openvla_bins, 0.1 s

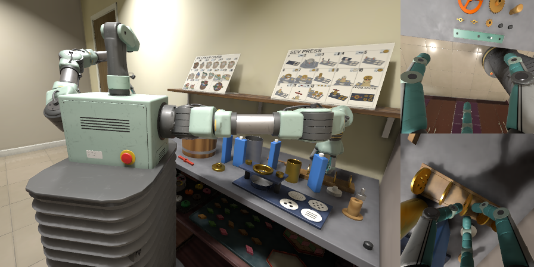R 535 151 793, 7 90 43, 80 21 -56, 22, tips 0 -19 146, 16 9 146, -17 9 146. L -488 -237 1141, -4 96 28, 99 7 -10, 142, tips 0 82 147, 71 -41 147, -71 -41 147. Base. Camera 1213, 4 -96 -28

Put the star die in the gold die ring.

128 128 128 128 128 128 40 128 128 128 128 128 128 128 128 128 128 128 128 128 128 128 255 128 128 128 128 128 128 128 128 128 128 128 128
